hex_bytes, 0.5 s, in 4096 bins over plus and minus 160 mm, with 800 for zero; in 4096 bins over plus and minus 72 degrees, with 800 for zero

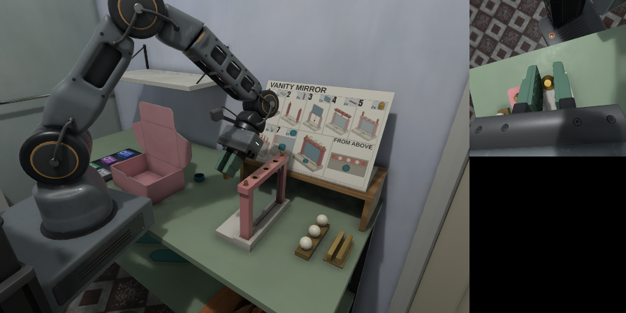R -26 305 579, -48 72 -50, -73 0 69, 17. Base. Camera 523, -1 42 91, 100 1 0

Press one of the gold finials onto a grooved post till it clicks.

81A5D77118907FD76DFFF800800800
